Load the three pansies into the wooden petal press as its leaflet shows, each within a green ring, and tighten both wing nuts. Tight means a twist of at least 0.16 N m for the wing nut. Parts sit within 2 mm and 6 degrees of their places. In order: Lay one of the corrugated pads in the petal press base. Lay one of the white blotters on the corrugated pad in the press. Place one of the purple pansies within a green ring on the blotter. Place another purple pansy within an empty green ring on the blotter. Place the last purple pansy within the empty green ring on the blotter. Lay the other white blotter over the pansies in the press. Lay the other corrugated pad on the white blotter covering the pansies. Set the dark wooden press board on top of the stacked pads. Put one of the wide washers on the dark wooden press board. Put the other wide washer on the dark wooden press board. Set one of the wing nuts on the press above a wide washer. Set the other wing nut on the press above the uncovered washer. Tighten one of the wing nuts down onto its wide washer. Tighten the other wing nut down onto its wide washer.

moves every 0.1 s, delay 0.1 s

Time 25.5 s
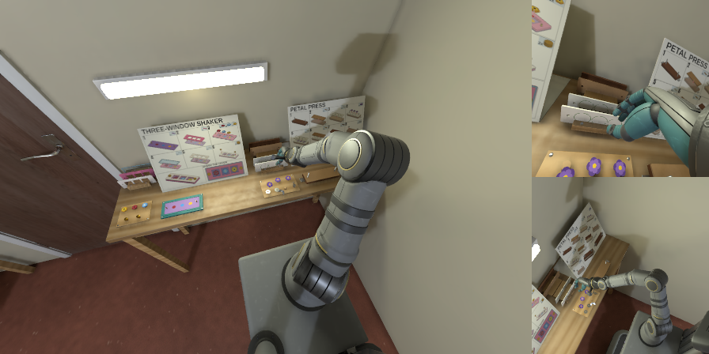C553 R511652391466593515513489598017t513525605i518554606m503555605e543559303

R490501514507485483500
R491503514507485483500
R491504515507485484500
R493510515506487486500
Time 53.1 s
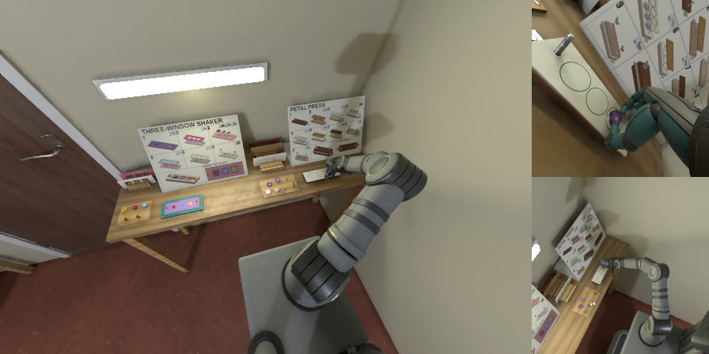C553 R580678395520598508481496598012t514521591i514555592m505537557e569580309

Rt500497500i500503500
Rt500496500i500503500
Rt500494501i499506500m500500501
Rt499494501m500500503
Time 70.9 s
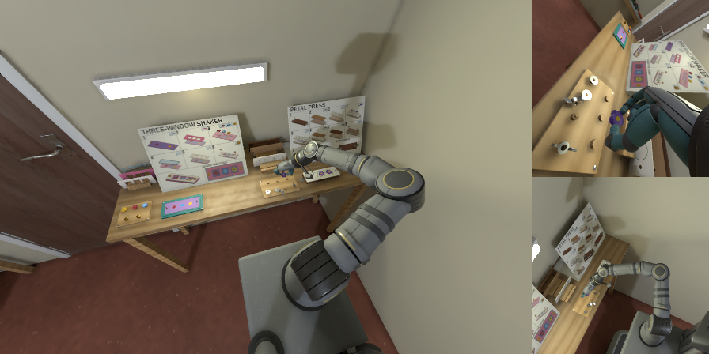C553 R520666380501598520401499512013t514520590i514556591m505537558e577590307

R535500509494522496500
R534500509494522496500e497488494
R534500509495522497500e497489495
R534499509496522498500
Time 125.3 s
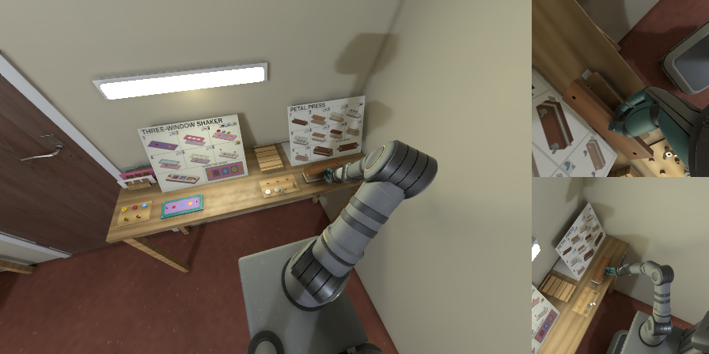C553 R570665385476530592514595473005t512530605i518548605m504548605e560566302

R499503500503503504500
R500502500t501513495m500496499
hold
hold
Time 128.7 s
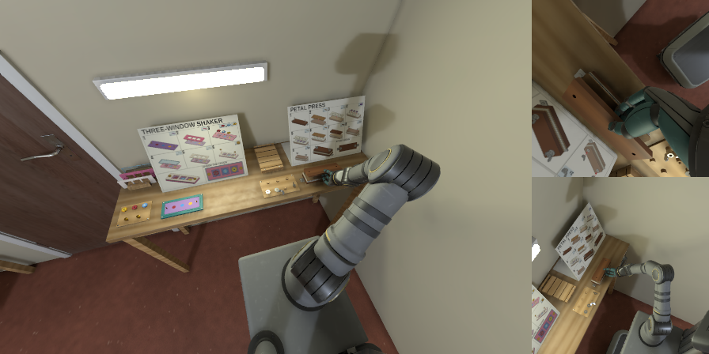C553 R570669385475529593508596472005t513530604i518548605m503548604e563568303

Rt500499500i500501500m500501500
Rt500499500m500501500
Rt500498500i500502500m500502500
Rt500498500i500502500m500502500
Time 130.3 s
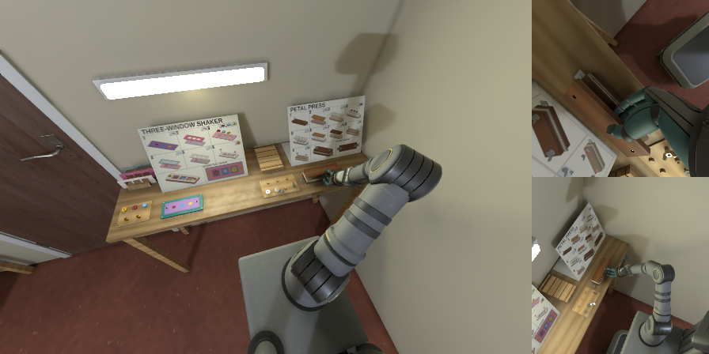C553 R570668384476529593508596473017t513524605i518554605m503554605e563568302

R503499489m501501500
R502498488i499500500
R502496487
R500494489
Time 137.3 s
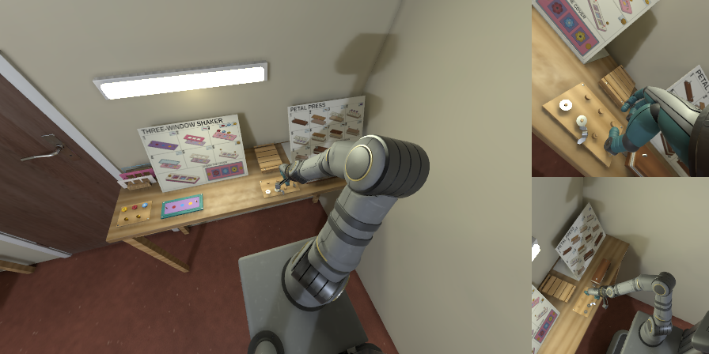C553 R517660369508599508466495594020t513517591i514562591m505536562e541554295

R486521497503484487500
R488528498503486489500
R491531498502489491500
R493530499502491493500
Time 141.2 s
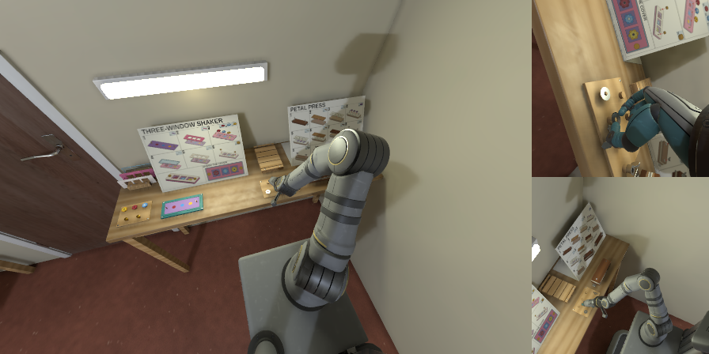C553 R512678368526595517442501581008t515524591i515552592m505536555e542564311

R500499500m500501499
R501493500
R502482501
R511472505500499501500
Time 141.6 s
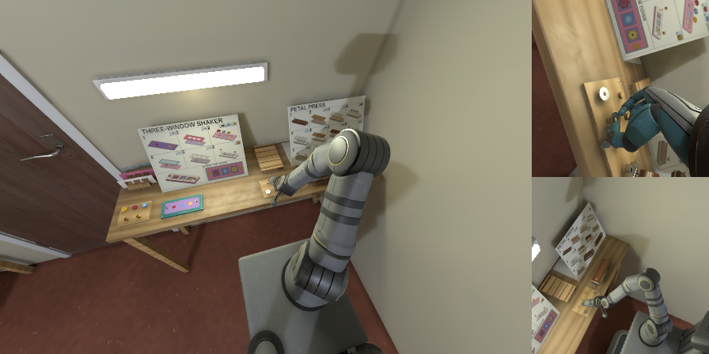C553 R512677368526595518442501581008t515524591i515552592m505537554e542564310

R525465510499498501500
R541469516499497502500
R555480521498496502500
R564492524498496503500
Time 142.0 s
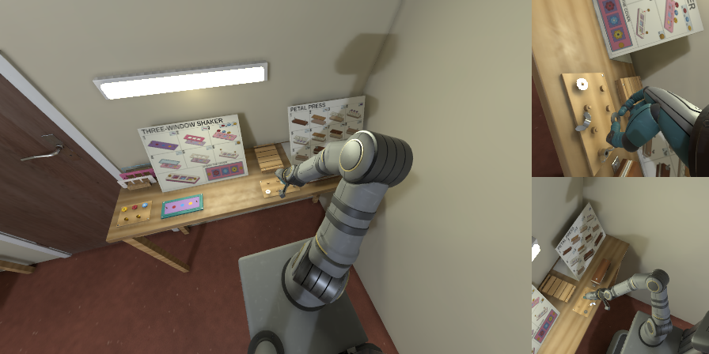C553 R520667372524596518440500580008t515524591i515552592m505537554e544558302

R568498526498496503500
R569500526499496503500
R569499526499496502500
R569500526499496502500t500503499i501495497e539531497
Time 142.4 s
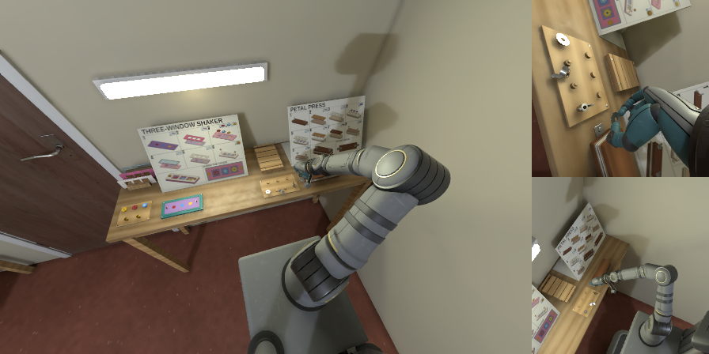C553 R545665381519597516435500576008t515524591i515552592m505537554e566568298

R569500526499496502500
R568500527499496503500
R568500526499496503500
R563501524499497502500
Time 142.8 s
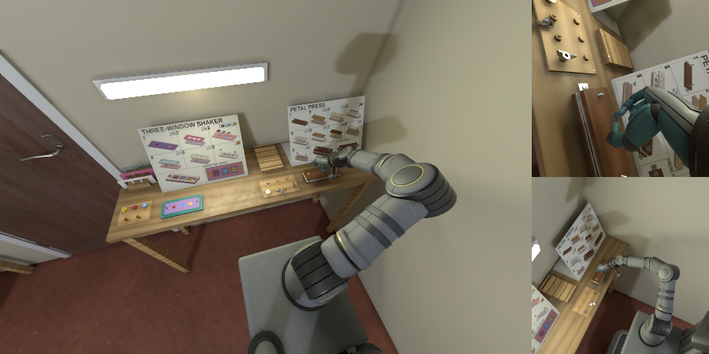C553 R566666389516597516432499573008t515524591i516552592m505537554e574576298

R554503520499497501500
R541506516499498501500
R529510512499498501500
R518510507
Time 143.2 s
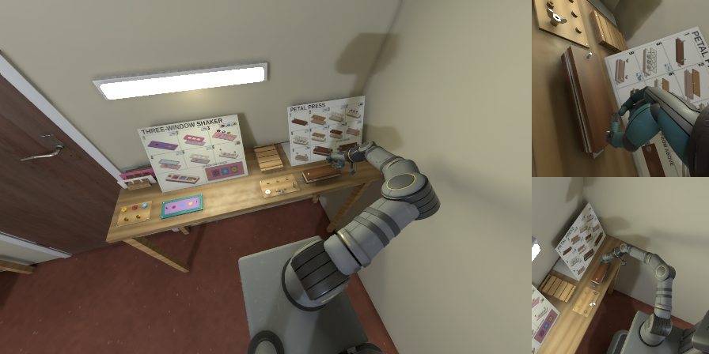C553 R583667396513598515430498571008t515524591i516552592m505537554e579588303

R509507504
hold
hold
hold
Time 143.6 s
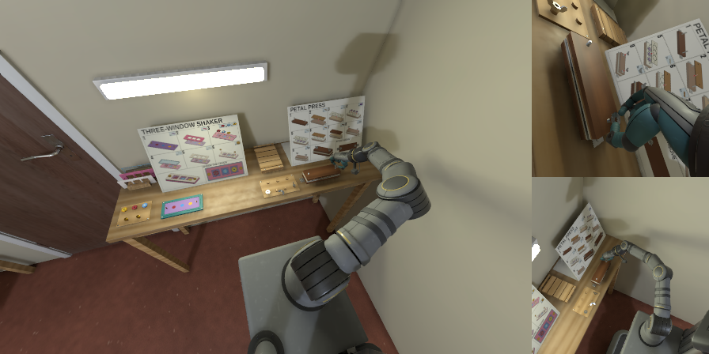C553 R587669397512598514429499571008t515524591i516552592m505537554e580594305

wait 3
R499500500499500497500
R499501501497500496500
R499502501497500496500
R499502501
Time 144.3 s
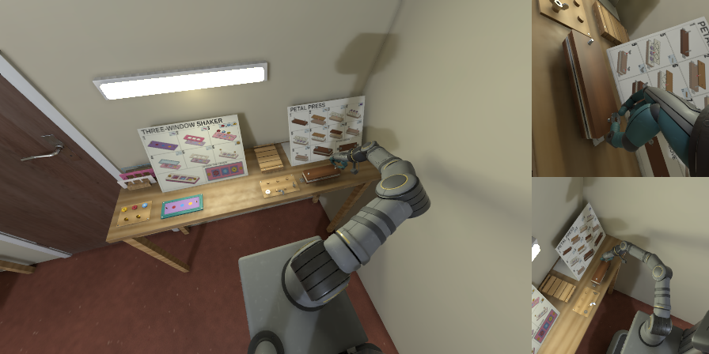C553 R586670397516598512429502570008t515524591i516552592m505537554e578593306

R500503500
R500503500
R499503500
R499504500
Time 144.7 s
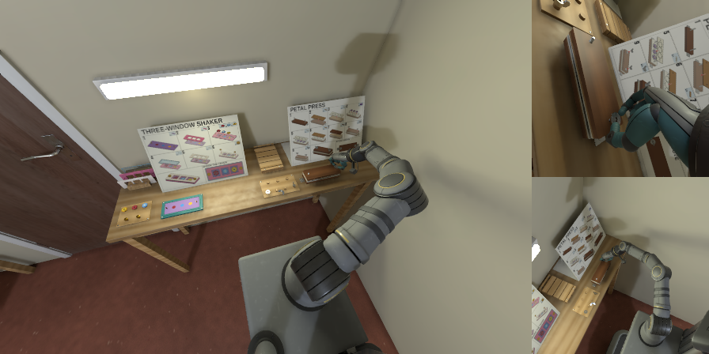C553 R587671397516598512429503571008t515524591i516552592m505537554e578593307

R499505500
R500507500
R500505501
hold
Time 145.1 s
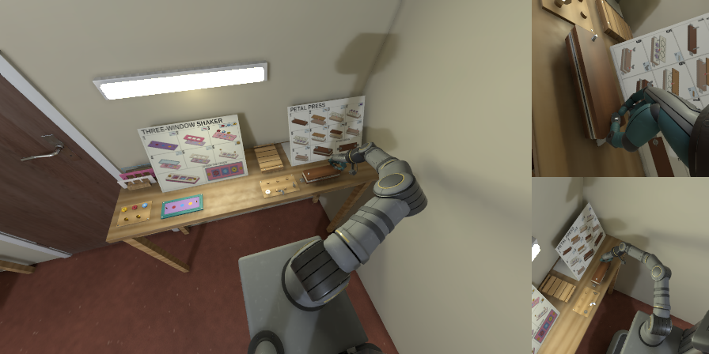C553 R587673397516598512429503571008t515524591i516552592m505537554e579594307

hold
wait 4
Rt500502499i500498499
Rt500500499i500499500
Rt500499500i500501500
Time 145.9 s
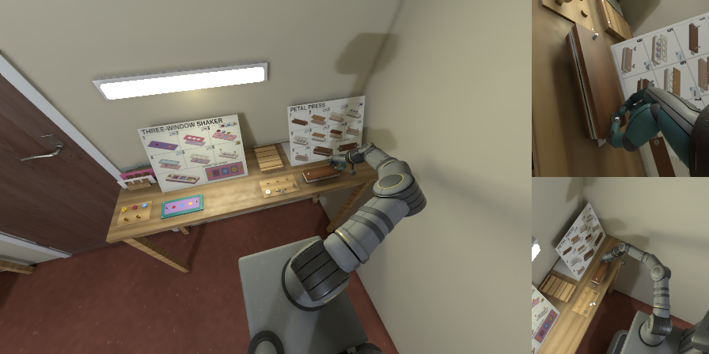C553 R587673397516598512429503571008t515524591i515552592m505537554e579594307

Rt500498500i500502500
Rt500497500i500503500
Rt499494500i499508500m500499503
Rt499496500m500500505
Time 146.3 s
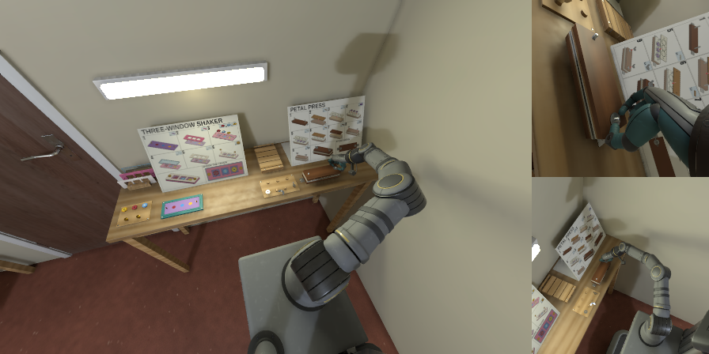C553 R587673397516598512429503571012t515521591i515554592m505537554e579594307

Ri499505500m500500505
Ri499502500m500500505
hold
Rm500500503
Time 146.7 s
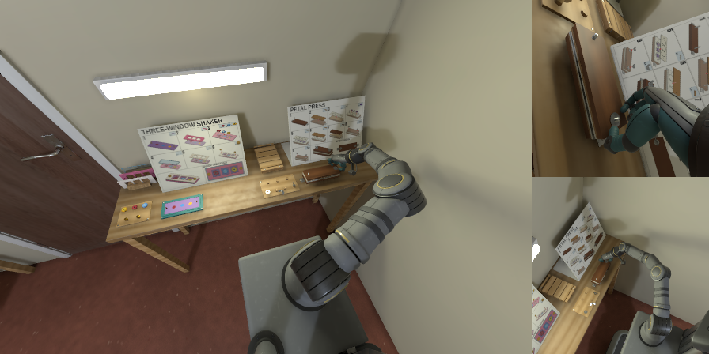C553 R587673397516598512429503571018t514518591i514560592m505537561e579594307

hold
hold
R497490499500499500500t500499500i500501500
R492481497501497500500
R477479491501494499500i500501500
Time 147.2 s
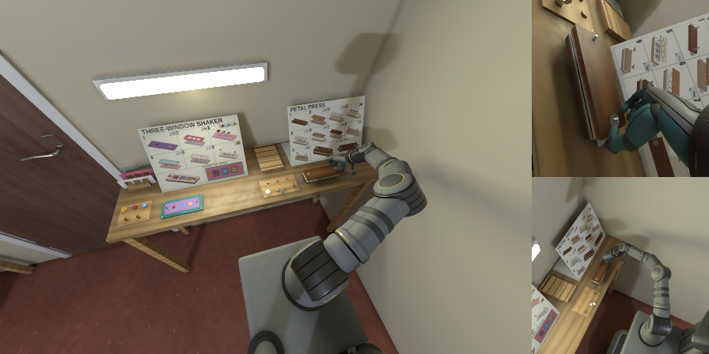C553 R586670397516598512428503570019t514517591i514561592m505537562e578592306

R461483485501492499500
R447491480501490499500
R441495478501490500500
R438499477502490500500
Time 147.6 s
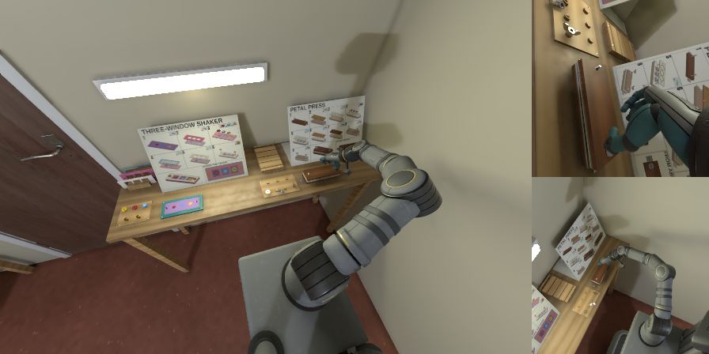C553 R573666392516597515423503563019t514517591i514561592m505537562e577585303

R438500476502490500500
R437500476502489500500
R438500476501489499500
R438500477501489500500
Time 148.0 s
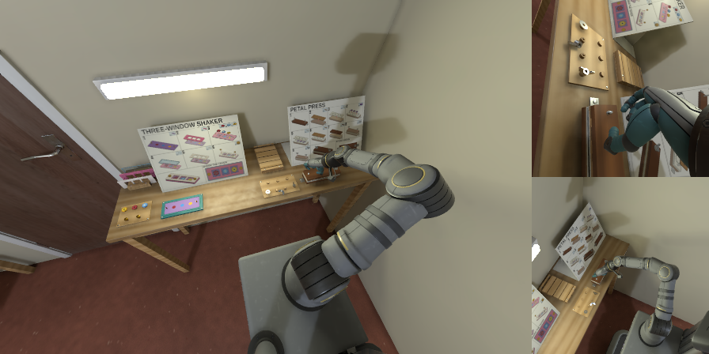C553 R549666383515597520415502552019t514517591i514561592m505537562e574576298

R438500477502490500500
R438500477502490500500
R438500477503490500500
R438500476502489500500
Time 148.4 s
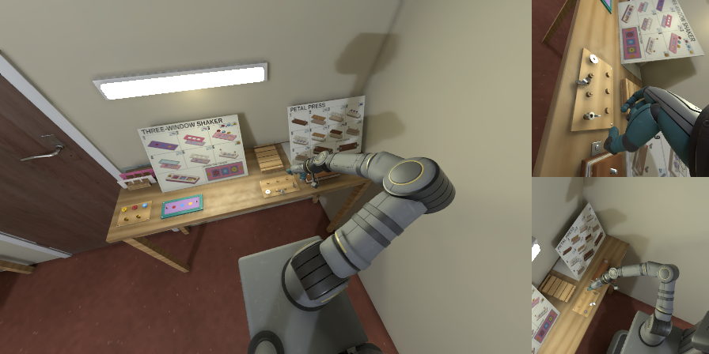C553 R528666376513596524409502542019t514517591i514561592m505537562e569571299

R439500477502489500500
R443503478502490500500
R448507481502491500500
R460513485502493500500
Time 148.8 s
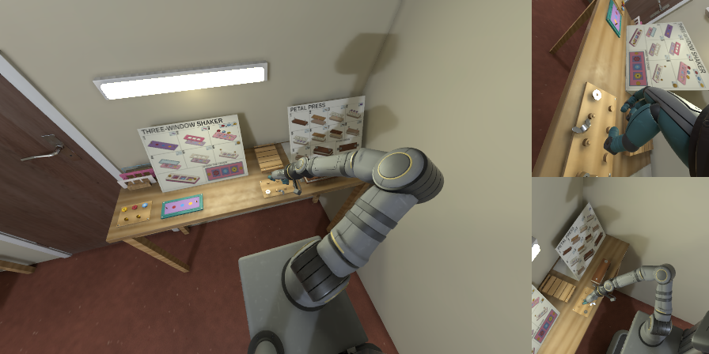C553 R508667368510596528405501531019t514517591i514561592m505537562e563568303

R472519489502495501500
R483522493501497501500
R490521496
R495515498500499500500
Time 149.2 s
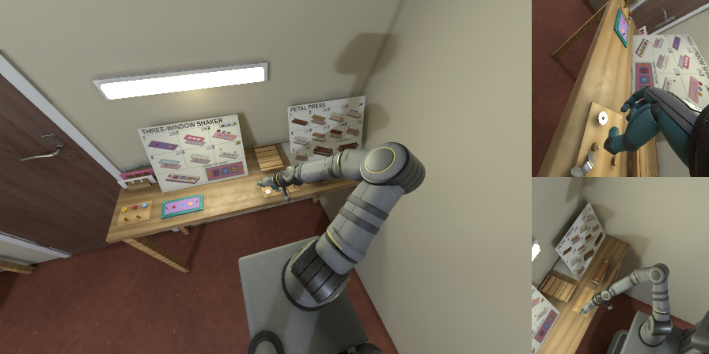C553 R501673365508595530404500526019t514517591i514561592m505537562e561571307

R497507499500499500500
R500502500
R500500501
hold
hold
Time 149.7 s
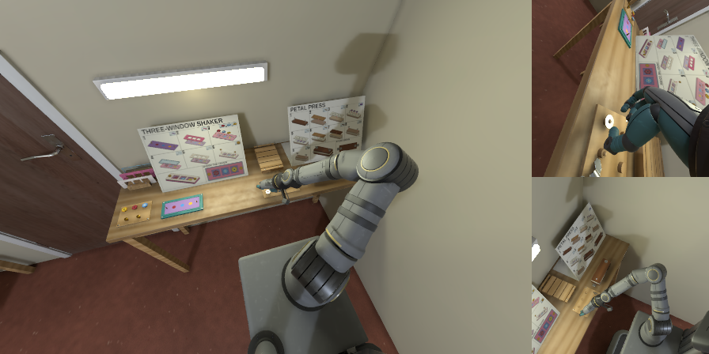C553 R500676365508595530403500525019t514517591i514561592m505537562e561573310

hold
R500505501
R501511502
R501514503
R501512502
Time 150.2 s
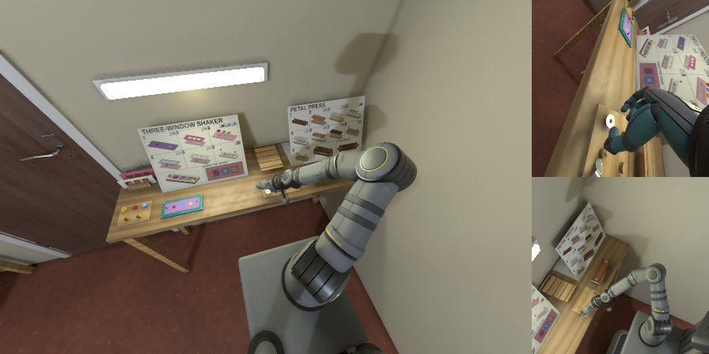C553 R500678365508595530403500525019t514517591i514561592m505537562e561575312

R500508501
hold
hold
Rt500503500i500497500
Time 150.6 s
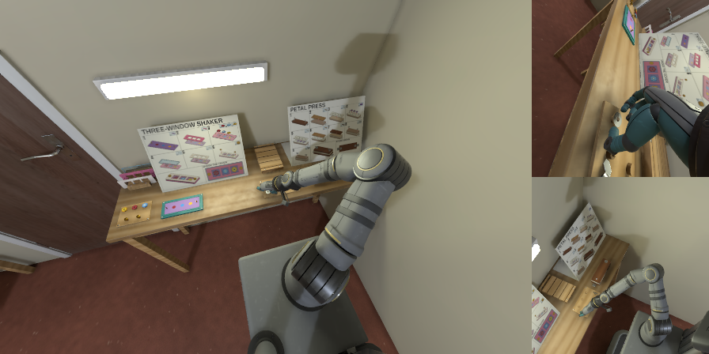C553 R500681366508595530403500525019t514517591i514561592m505537562e561577313

Rt501506500i501495500
Ri501495500
Ri500495500
Ri500495500
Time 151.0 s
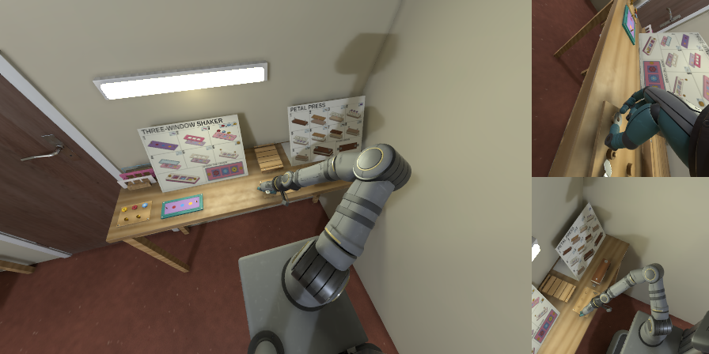C553 R500681366508595530403500525012t514522591i515557592m505537562e561577313

Ri500495500
Rt500497500i501495500
Rt499499499i500499499
Rt500503498i501498498m500500498
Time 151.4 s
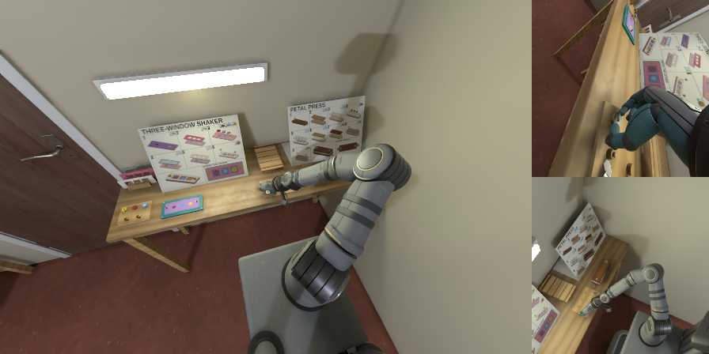C553 R500681366508595530403500525011t514521591i515552592m505537562e561577313

Rt500505498m500500497
Ri500497499
R500498500m500500497
R500496500
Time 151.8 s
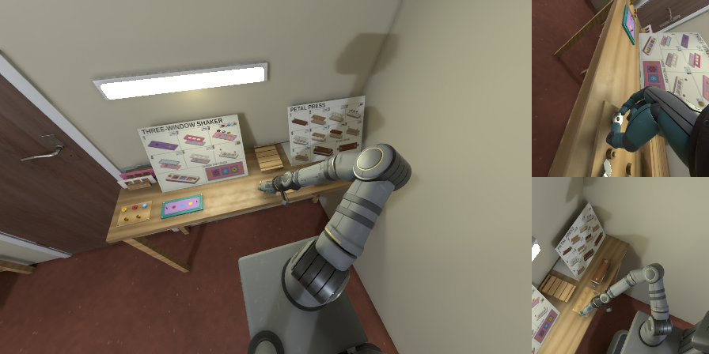C553 R500681366508595530403500525008t514524590i515552591m505537560e561577313

R500494501i501496499m500500497
R500492501
R501494500t501502499m500500497
hold
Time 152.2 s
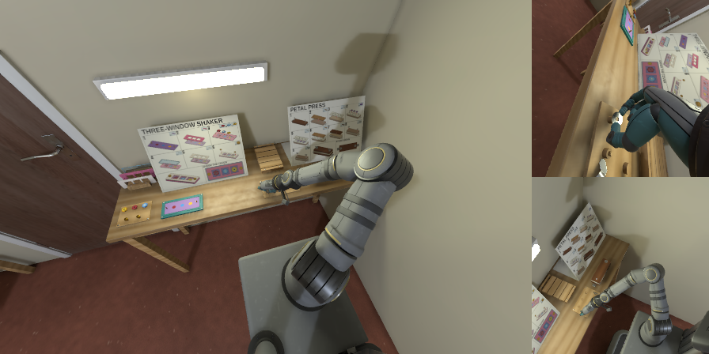C553 R500679366508595530403500525008t514524590i515552591m505537557e561575312

hold
hold
R501488501
R505477503499500499500
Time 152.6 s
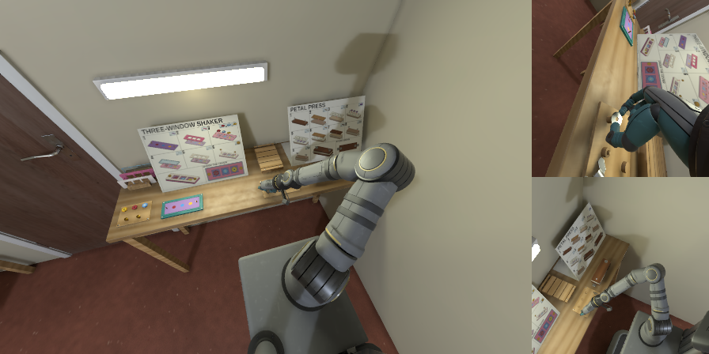C553 R500678365508595530403500525008t515524591i515551591m505537555e561575311

R517468508498500498500
R532467514497500497500
R547476522496501496500
R558487527495501496500
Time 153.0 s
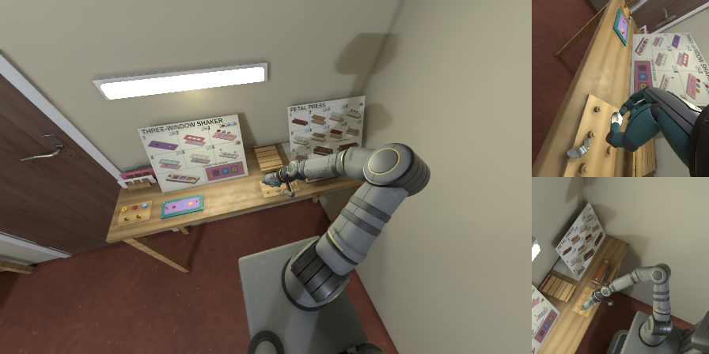C553 R509667369511596527403504525008t515524591i515551591m505537555e563569304

R563496529494501495500
R565500529494501495500
R565500529494501495500
R563500528494501495500
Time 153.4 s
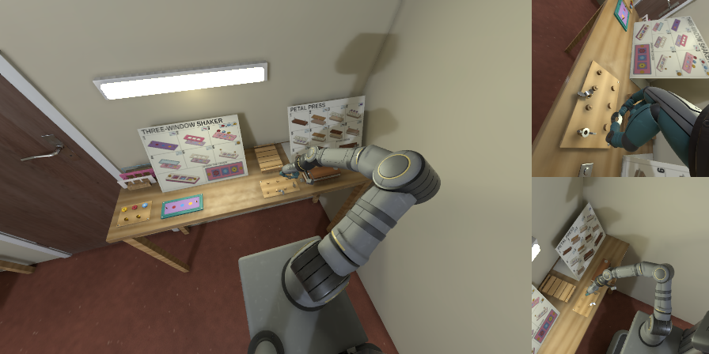C553 R531666379516597520404511526008t515524591i515551591m505537555e568574304

R555502525495500495500
R545505520496500496500
R532509514497500497500
R521511510
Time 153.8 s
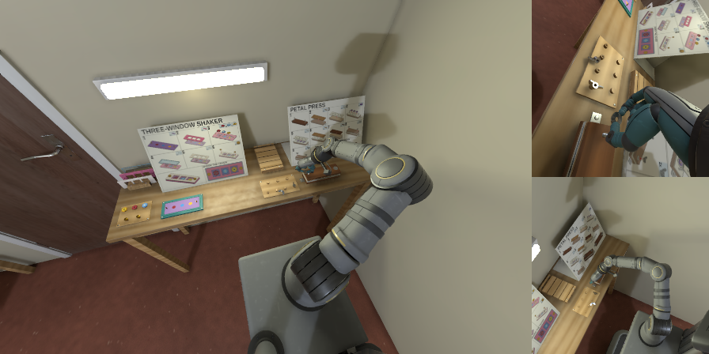C553 R548668386520597515405516525008t515524591i515551591m505537555e570580307

R511509506
R505505503500500499500
hold
hold
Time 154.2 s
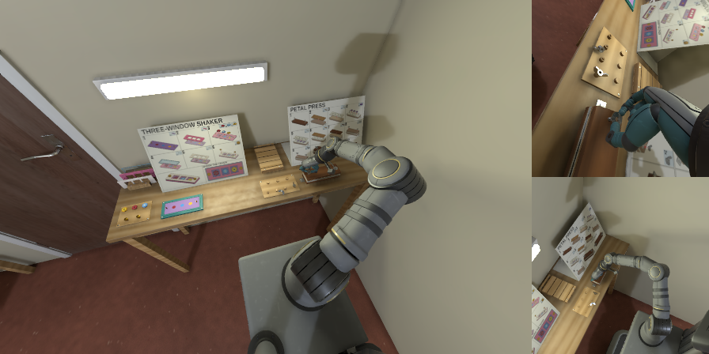C553 R551670388521597515405517525008t515524591i515551591m505537555e571582309

hold
Rt500503498i500498500m500501499
hold
hold
R499500500500500498500
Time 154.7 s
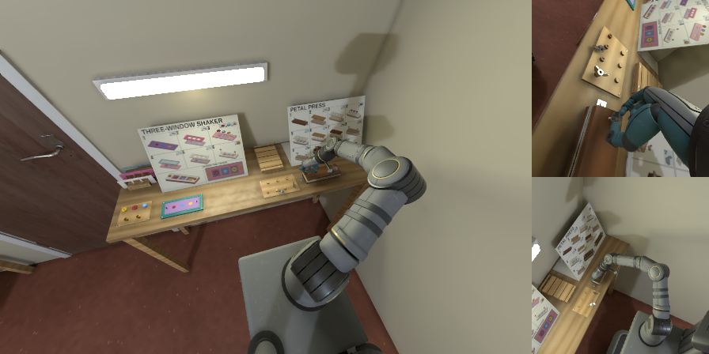C553 R551670388522597515405517525008t515524591i515552592m505538554e571582309

R499501500500500496500
R499502500500500496500
R499502500500500497500
R500502500
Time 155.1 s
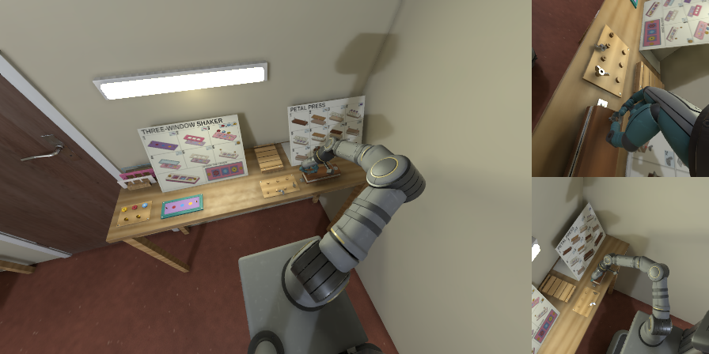C553 R550671388525596515406521525008t515524591i515552592m505538554e569581309

R500503500
R500504500
R500504500
R500503500
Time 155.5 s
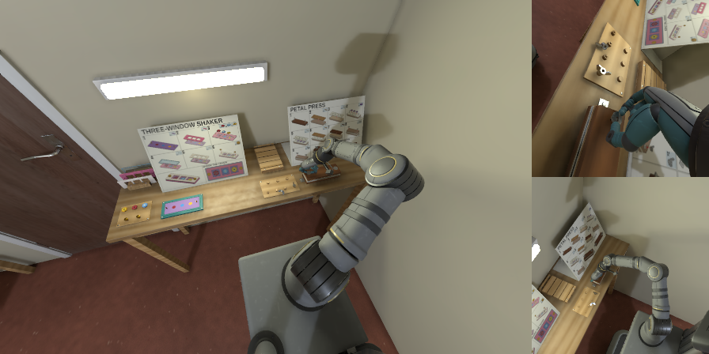C553 R550672388526595515406522525008t515524591i515552592m505538554e569581310

R500502500
hold
hold
hold
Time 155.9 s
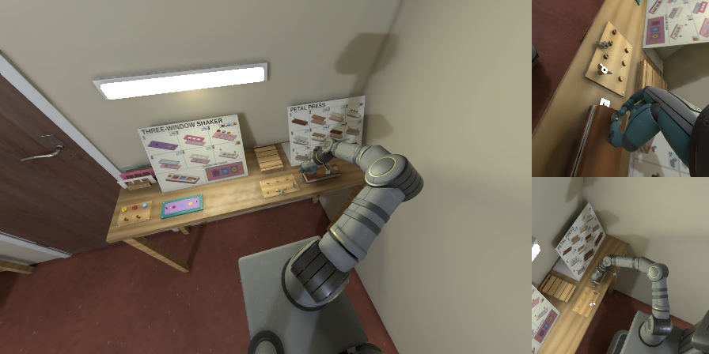C553 R551672388526595515406522525008t515524591i515552592m505538554e569582310

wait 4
Rt500501499i500498499
Rt499500500i500499500
Rt500499500i500501500
Rt500498500i500502500
Rt500497500i500503500
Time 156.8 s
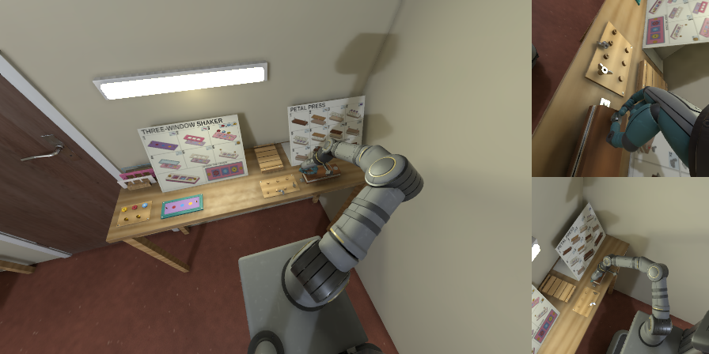C553 R551672388526595515406522525009t515523591i515553592m505538554e569582310

Rt500497500i500503500
Rt499495500i499507500m500499503
Rt499497500i499508500m500499506
Ri498507500m500499506
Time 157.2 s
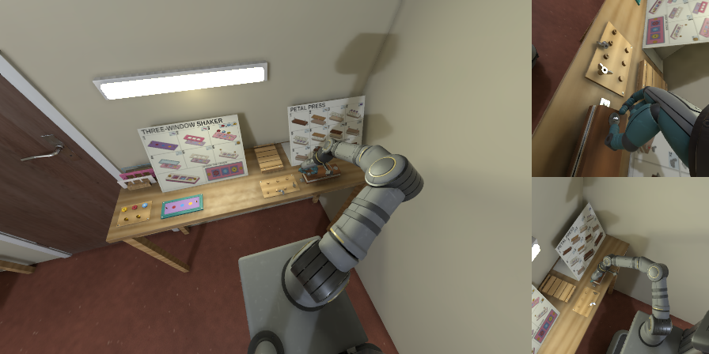C553 R551672388526596515406522525016t514519591i515558592m505537555e569582310

Ri499505500m500500505
Ri500501500m500500503
Ri500499500
Ri500498500m500500501
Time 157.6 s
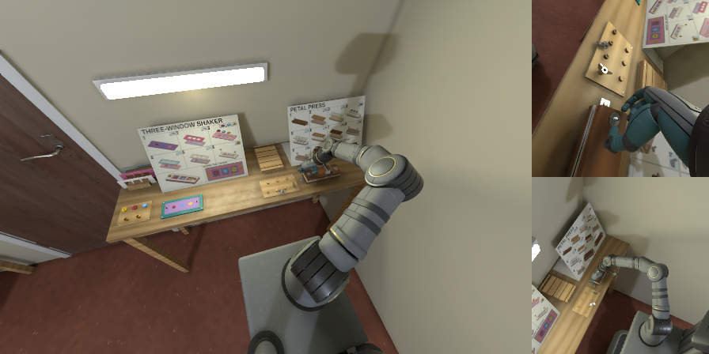C553 R551672388526596515406522525019t514518591i514562592m505537562e569582310

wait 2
R498491499500499501500t500501500
R496483497500497501500t500502499i500497499m500500499
R490480492500491503500t500504499i501496499m500500497
R484485487500486505500i501496499
